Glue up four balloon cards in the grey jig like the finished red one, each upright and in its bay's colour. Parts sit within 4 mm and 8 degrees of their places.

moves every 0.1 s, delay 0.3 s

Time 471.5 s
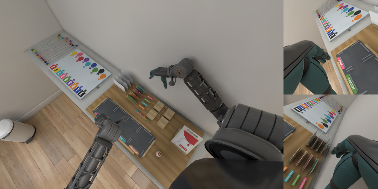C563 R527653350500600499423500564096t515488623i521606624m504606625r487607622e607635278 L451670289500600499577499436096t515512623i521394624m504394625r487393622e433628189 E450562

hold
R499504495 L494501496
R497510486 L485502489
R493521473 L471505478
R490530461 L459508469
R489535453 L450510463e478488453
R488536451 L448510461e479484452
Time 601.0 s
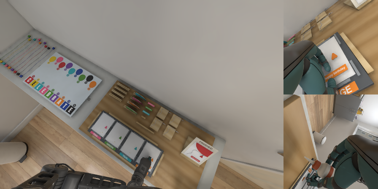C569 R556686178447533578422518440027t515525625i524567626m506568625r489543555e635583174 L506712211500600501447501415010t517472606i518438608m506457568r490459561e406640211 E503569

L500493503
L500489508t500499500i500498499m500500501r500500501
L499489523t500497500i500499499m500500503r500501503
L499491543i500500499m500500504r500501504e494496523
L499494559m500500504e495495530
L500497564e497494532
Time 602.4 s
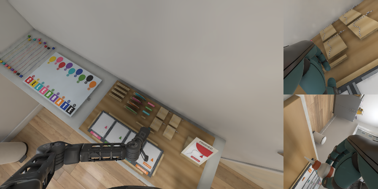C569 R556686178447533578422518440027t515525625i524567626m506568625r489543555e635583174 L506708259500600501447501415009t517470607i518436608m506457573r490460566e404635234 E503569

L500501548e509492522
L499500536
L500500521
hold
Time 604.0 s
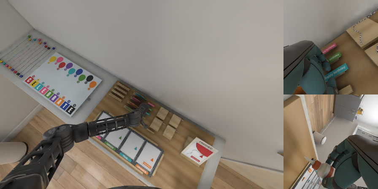C569 R556686178447533578422518440027t515525625i524567626m506568625r489543555e635583174 L506713296500600501448501415009t517470607i518436608m506457573r490460566e412631250 E503569

Lt500496500i500505500
Li501505500
Lt500503500i500501500
Lt500501499i500502499m500499499r500500498
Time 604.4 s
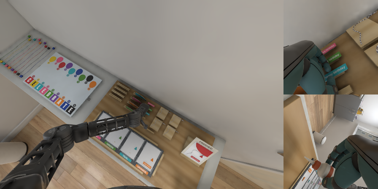C569 R556686178447533578422518440027t515525625i524567626m506568625r489543555e635583174 L506713296501600501448501415003t517466606i518440608m506457573r490460566e412631250 E503569

Li500501498m500500497r500500497
Lt500498499i500502499r500500497
Lm500500497r500500497
Lr500499498
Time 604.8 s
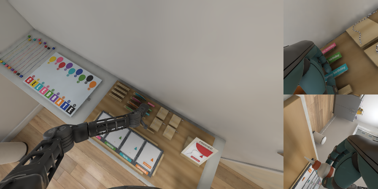C569 R556686178447533578422518440027t515525625i524567626m506568625r489543555e635583174 L506713296500600501448501415003t517467606i518441608m506457573r490460565e412631250 E503569

L500500499
L497495492m500500499
L493491481t501499499r500500499
L486491463e477499485
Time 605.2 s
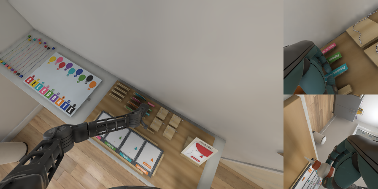C569 R556686178447533578422518440027t515525625i524567626m506568625r489543555e635583174 L506713296500600501448501415003t517466606i518441608m506457569r490459561e412631250 E503569

L480495449e472499476
L477497440499499500500e470499470
L476498439e471499468
L477498440500499500500e473497468
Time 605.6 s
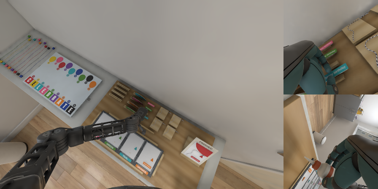C569 R556686178447533578422518440027t515525625i524567626m506568625r489543555e635583174 L502710286500600501448501415003t518466606i518441608m506457569r490459560e407631246 E503569

L476498440e475495468
L477499439500499500500e477493468
L477499440e479493469
L478499443e481492471
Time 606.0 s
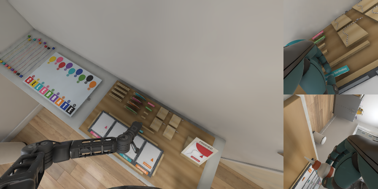C569 R556686178447533578422518440027t515525625i524567626m506568625r489543555e635583174 L492709261501600500449501414003t518466606i518441608m506457569r490459560e395630234 E503569

L479500448e484492474
L484501460e489493480
L490503473500499500500e494496487
L496502487
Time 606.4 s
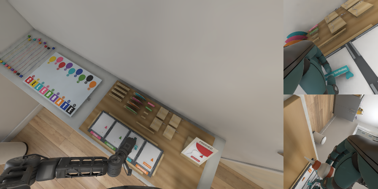C569 R556686178447533578422518440027t515525625i524567626m506568625r489543555e635583174 L483708238501600500450501413003t518466606i518441608m506457569r490459560e385627221 E503569

hold
hold
Lt499499500i501503499
hold
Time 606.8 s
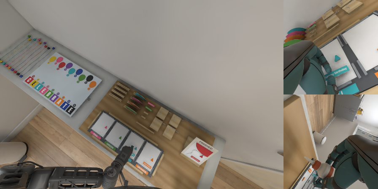C569 R556686178447533578422518440027t515525625i524567626m506568625r489543555e635583174 L479709228501600501451501413003t518466606i518441608m506457569r490459560e382625215 E503569

hold
L499505501
L499510502500498500500
L499511502
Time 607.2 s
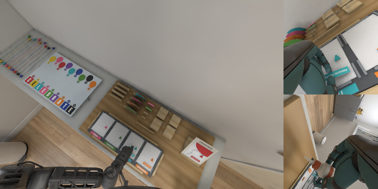C569 R556686178447533578422518440027t515525625i524567626m506568625r489543555e635583174 L479709228501600501451501413003t518467606i519442608m506457568r490459560e382625215 E503569

L500507501
L500503500
hold
hold
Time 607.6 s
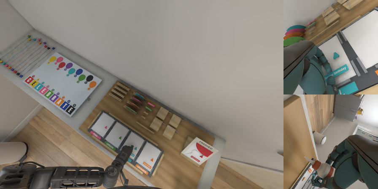C569 R556686178447533578422518440027t515525625i524567626m506568625r489543555e635583174 L479712228501600501452501412003t517467606i519442608m506457568r490459560e383626215 E503569

L500500500
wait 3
Li500501499
Lt500499500i500501500
Lt500502500i500498500
Lt500505501i500496500
Lt500504500i500495500
Lt500501500i499496500m500500502r500500501
hold
Lm500500501
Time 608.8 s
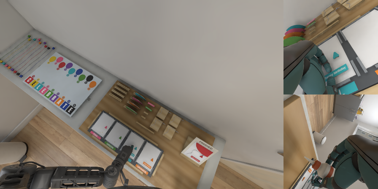C569 R556686178447533578422518440027t515525625i524567626m506568625r489543555e635583174 L479712228500600501452501412006t517469606i519440608m506457568r490459560e383626215 E503569

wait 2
L500500500t500501500
L500498500
L501495502
L503491506m500500501r500501502
L507489517500501500500m500500503r500501503
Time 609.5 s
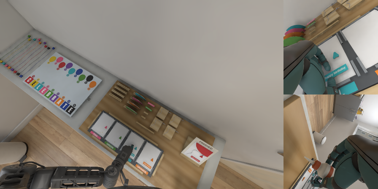C569 R556686178447533578422518440027t515525625i524567626m506568625r489543555e635583174 L479712228501600501452501412009t517470606i518436608m506457570r490459561e383626215 E503569

L515490535m500500503r500501503
L521493550500502500500r500500503e514507527
L525496556500503500500m500500502e518508532
L524499557500503500500e520508533
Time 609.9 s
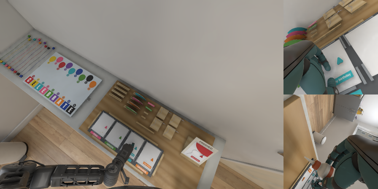C569 R556686178447533578422518440027t515525625i524567626m506568625r489543555e635583174 L481709233500600500451501413009t517470606i518436608m506457572r490460564e383625216 E503569

L524501556500502500500e522507531
L524501556500502500500e524505532
L525500556500503500500
L524501556500503500500
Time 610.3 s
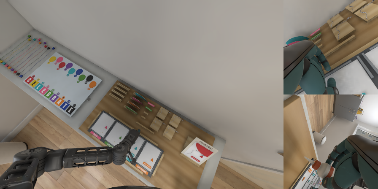C569 R556686178447533578422518440027t515525625i524567626m506568625r489543555e635583174 L491708255500600500449500414009t517470606i518436608m506457574r490460566e390629227 E503569

L524501556
L523501555500502500500e528498532
L523500552500502500500e528496531
L519500546500502500500e526495526
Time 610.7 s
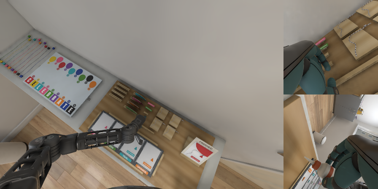C569 R556686178447533578422518440027t515525625i524567626m506568625r489543555e635583174 L502709281500600500445500416009t517470606i518436608m506457574r490460566e403631243 E503569

L515501533500502499500e520496518
L509501521
L504500509
L501499503
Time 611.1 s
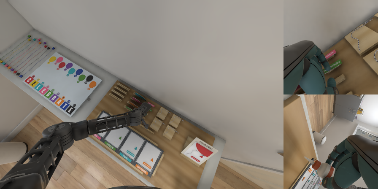C569 R556686178447533578422518440027t515525625i524567626m506568625r489543555e635583174 L510709298500600500443500418009t517470606i518436608m506457574r490460566e412629252 E503569

hold
hold
hold
L500507504
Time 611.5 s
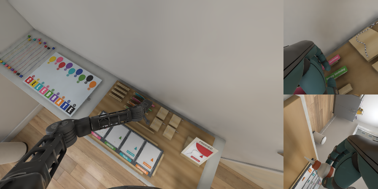C569 R556686178447533578422518440027t515525625i524567626m506568625r489543555e635583174 L511708302501600500443500418009t517470606i518436608m506457574r490460566e415628255 E503569

L501512508500501501500
L501512506
L501508502
hold
L500502500
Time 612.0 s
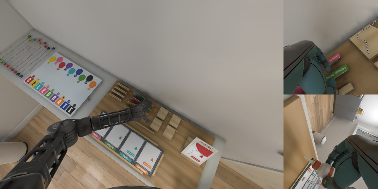C569 R556686178447533578422518440027t515525625i524567626m506568625r489543555e635583174 L511711304500600500442500418009t517470606i518436608m506457574r490460566e417629255 E503569

Li500501500
hold
Lt500495500i500505500
hold
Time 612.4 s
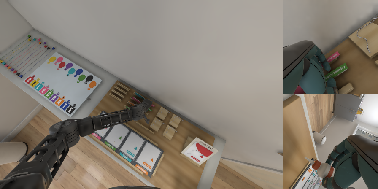C569 R556686178447533578422518440027t515525625i524567626m506568625r489543555e635583174 L511713304500600500442500419009t517470606i518436608m506457574r490460566e418629255 E503569

Li500505500
Lt500498500i500505500
Lt500502500i500501500
Lt500501499i500502499m500500498r500500498
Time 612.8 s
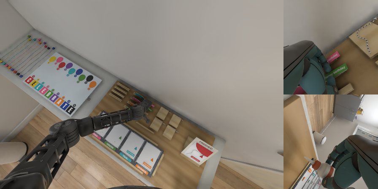C569 R556686178447533578422518440027t515525625i524567626m506568625r489543555e635583174 L512713304500600500442500419003t517466606i518440608m506457574r490460566e418629255 E503569

Lm500500497r500500497
Lt501497499i501502499m500500497
Li500502499m500500497r500500497
Lt500498500m500500497r500499498
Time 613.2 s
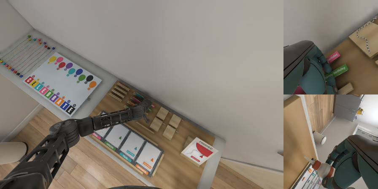C569 R556686178447533578422518440027t515525625i524567626m506568625r489543555e635583174 L511713304500600500442500419003t517467606i518442608m506457573r490460565e418629255 E503569

hold
Lr500499499
hold
L500499500
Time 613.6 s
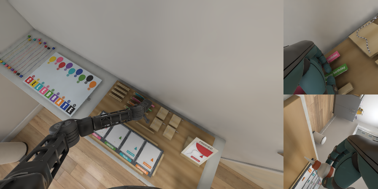C569 R556686178447533578422518440027t515525625i524567626m506568625r489543555e635583174 L511713304500600500442500419003t518467606i518442608m506457569r490459561e418629255 E503569

L499489499
L495479495
L481476481500499500500
L466482466500498500500e457493482
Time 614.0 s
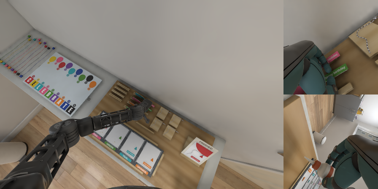C569 R556686178447533578422518440027t515525625i524567626m506568625r489543555e635583174 L511712304500600500442500419003t517467606i518442608m506457569r490458561e417629255 E503569

L456492455500498500500e451492474
L454499453500498500500e452491469
L453503453500498500500e455490466
L453504453500497500500e458487465
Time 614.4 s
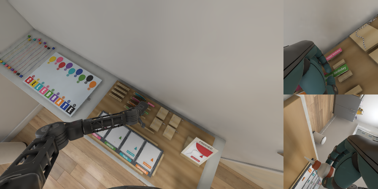C569 R556686178447533578422518440027t515525625i524567626m506568625r489543555e635583174 L502704295500600500443500418003t517467606i518442608m506457569r490458561e407627252 E503569

L454505453e461484466
L454505453500498500500
L454505453500498500500
L454505454499497500500
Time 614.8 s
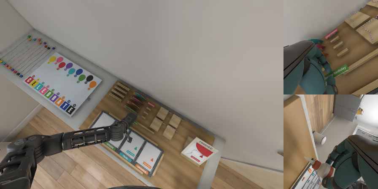C569 R556686178447533578422518440027t515525625i524567626m506568625r489543555e635583174 L483705276500600501446501416003t517467606i518442608m506457569r490458561e388623239 E503569

L456505456
L460505460500498500500
L469505469
L480505479500499500500
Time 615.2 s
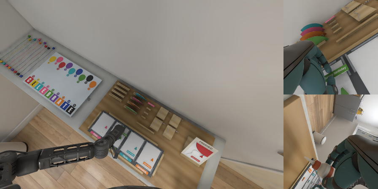C569 R556686178447533578422518440027t515525625i524567626m506568625r489543555e635583174 L464707257500600500449500414003t517467606i518442608m506457569r490458561e374614225 E503569

L491504491e497495499
L497502497
hold
L500500500
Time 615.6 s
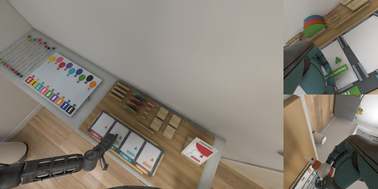C569 R556686178447533578422518440027t515525625i524567626m506568625r489543555e635583174 L452709245500600500450501413003t517467606i518442608m506457569r490458561e367606217 E503569

L500501500
L500505501
L500509501
L500509501
L500507500
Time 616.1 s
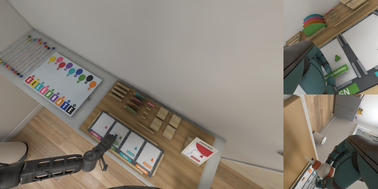C569 R556686178447533578422518440027t515525625i524567626m506568625r489543555e635583174 L452709245500600500450500413003t517467606i518442608m506457569r490458561e367606217 E503569

hold
hold
hold
L499501500i500502500
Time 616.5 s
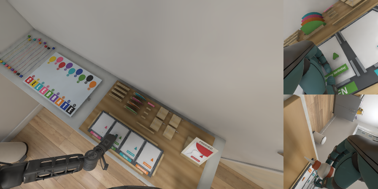C569 R556686178447533578422518440027t515525625i524567626m506568625r489543555e635583174 L452712246500600500450500413003t517467606i518442608m506457569r490458561e368608217 E503569

Rt499507498m500498499 Lt501500500i500501500
Lt500502500i500498500
Lt500504501i500496500
L500501500t500504500
hold
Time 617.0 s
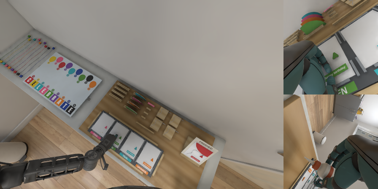C569 R556686178447533578422518440027t514525624i524567626m506568625r489543555e635583174 L452712246500600500450501413003t518467606i518442608m506457569r490458561e368608217 E503569

Li499498500
hold
Lt499502501
Rt502507499m500496500
Lt500503501
hold
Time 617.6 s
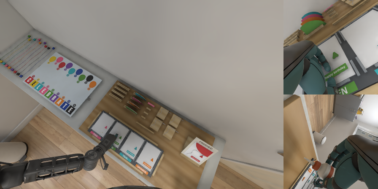C569 R556686178447533578422518440027t514526624i524567626m506568625r489543555e635583174 L452712246500600500450500413008t518470605i518437607m506457569r490458561e368608217 E503569

L499500500t500502502
L499497499t500502502
L502493502i500501500
L507489507t500500501i500499500m500500501r500500501
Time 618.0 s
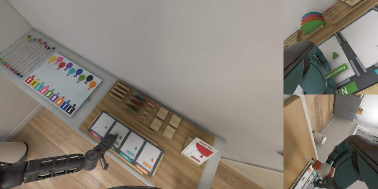C569 R556686178447533578422518440027t515525624i524567626m506568626r489543555e635583174 L452712246500600500450500413009t517471605i518437607m506457569r490458561e368608217 E503569

L519487520t500498499i500499500m500500503r500501503
L535488534m500500504r500501504
L547492546500501500500t500498499m500500504
L550495550r500500502e532530534
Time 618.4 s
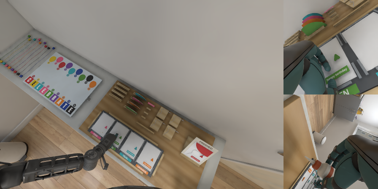C569 R556686178447533578422518440027t515525624i524567626m506568626r489543555e635583174 L453710247500600500450500413011t517472607i518437608m506457569r490458561e368607218 E503569

L549497550500501500500e535527537
L549498550500501500500
L549498550500501500500
L549498550500501500500
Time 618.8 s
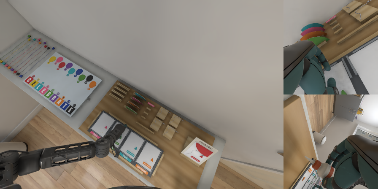C569 R556686178447533578422518440027t515525624i524567626m506568626r489543555e635583174 L470707263500600500450500414009t517470606i518436608m506457573r490459565e377617227 E503569

L549498550e546513536
L549498549500501500500
L547499548
L545501546500501500500
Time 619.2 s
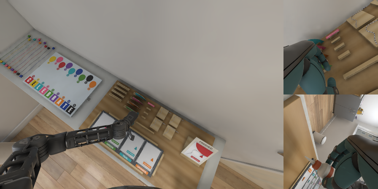C569 R556686178447533578422518440027t515525624i524567626m506568626r489543555e635583174 L490706283500600500448500414008t517470606i518436608m506457574r490459565e393626241 E503569

L537505537
L525508526501501499500
L512509513
hold
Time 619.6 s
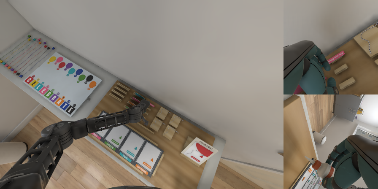C569 R556686178447533578422518440027t515525624i524567626m506568626r489543555e635583174 L509706303500600500447499415008t517470606i518436608m506457574r490459565e414629254 E503569

L501501501
hold
hold
L500506504500501500500
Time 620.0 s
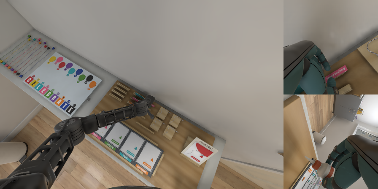C569 R556686178447533578422518440027t515525624i524567626m506568626r489543555e635583174 L517708310500600500447500416008t517470606i518436608m506457574r490459565e423629257 E503569

L500511508
L500512507e508498504
L501508503
L500505500
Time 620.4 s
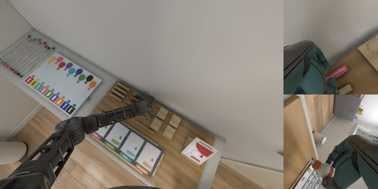C569 R556686178447533578422518440027t515525624i524567626m506568626r489543555e635583174 L516710311500600500446500416008t517470606i518436608m506457574r490459565e424629257 E503569

hold
hold
hold
Rm500496498 Lt500496500i500505500
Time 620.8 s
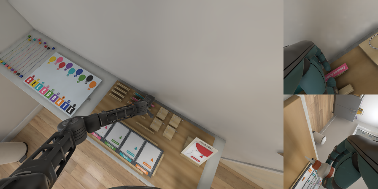C569 R556686178447533578422518440027t515525624i524567626m506568626r489543555e635583174 L517713312500600500446501416008t517470606i518436608m506457574r490459565e426629258 E503569

L500499500
Lt500496500i500505500
Li501505500
Lt500502500i500501500
Lt500501499i500502499m500499499r500500499
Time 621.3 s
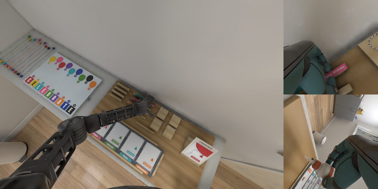C569 R556686178447533578422518440027t515525624i524567626m506567625r489543555e635583174 L517713312500600500446501416004t517467606i518439608m506457574r490459565e426629258 E503569

L499499500i500501498m500500497r500500497
L498489499t501498499i501503499
L493477497m500500497r500500497
L476470487t500498499
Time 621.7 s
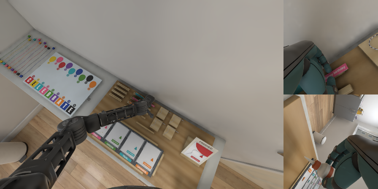C569 R556686178447533578422518440027t515525624i524567626m506567625r489543555e635583174 L517713312500600500446501416003t517467606i518442608m506457573r490459565e426629258 E503569

L457471476m500499498
L443479468e437486482
L439485467e437482478
L438489466500499501500e440479473
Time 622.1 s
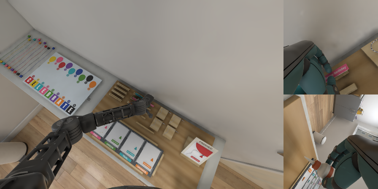C569 R556686178447533578422518440027t515525624i524567626m506567625r489543555e635583174 L513705310501600501446501416003t518467606i519442608m506457570r490459561e418627258 E503569

L438491465
L439491466499499500500
L439491467
L439490467
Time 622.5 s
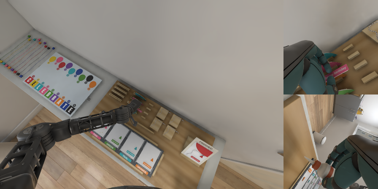C569 R556686178447533578422518440027t515525624i524567626m506567625r489543555e635583174 L489698297500600501446501416003t518467606i519442608m506456569r490459561e393621249 E503569

L439491466500499500500
L439491466
L439492466
L439498467
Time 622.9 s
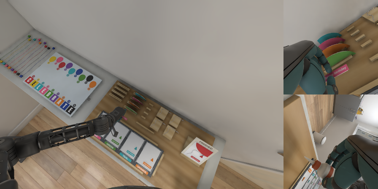C569 R556686178447533578422518440027t515525624i524567626m506567625r489543555e635583174 L464694284500600500447500415003t518467606i519442608m506456569r490459561e372607235 E503569

L442509469500499500500
L455528475
L471542483
L487542492e506522502
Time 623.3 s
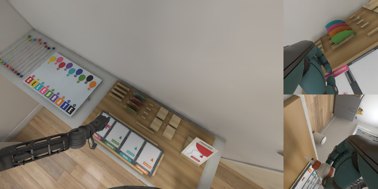C569 R556686178447533578422518440027t515525624i524567626m506567625r489543555e635583174 L439691270500600501448501414003t518467606i519442608m506456569r490459561e359587221 E503569

L495531497
L499516501500500501500
hold
hold
